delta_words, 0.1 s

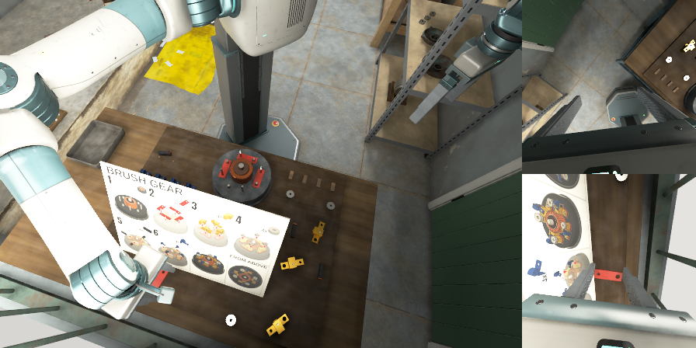R -231 680 16, 0 100 -1, -45 -1 -89, 63. L 459 471 422, 0 100 0, -85 0 -53, 128. Base. Camera 746, 3 90 43, 100 -3 0

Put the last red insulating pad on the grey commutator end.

R right 14 up 67 away 19 tipaway 1 ccw 30 close 10 L right 0 tipaway 0
